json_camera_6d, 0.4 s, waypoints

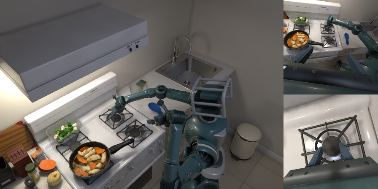R -210 150 1819, -29 49 82, 71 -47 53, 53. L 90 124 1212, -33 11 94, 89 -31 35, 110. Base. Camera 2270, -1 -76 -65
{"right": {"position": [-0.210, 0.150, 1.819], "rotation": [-0.645, -0.734, 0.210, 0.707, -0.471, 0.527], "gripper": 0.053}, "left": {"position": [0.090, 0.124, 1.212], "rotation": [-0.328, -0.945, -0.008, 0.885, -0.311, 0.346], "gripper": 0.110}, "base": [0.000, 0.000, 0.000]}

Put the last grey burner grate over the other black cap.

{"right": {"position": [-0.213, 0.147, 1.823], "rotation": [-0.643, -0.739, 0.201, 0.707, -0.472, 0.527], "gripper": 0.058}, "left": {"position": [0.091, 0.124, 1.212], "rotation": [-0.328, -0.945, -0.009, 0.886, -0.310, 0.346], "gripper": 0.110}, "base": [0.000, 0.000, 0.000]}
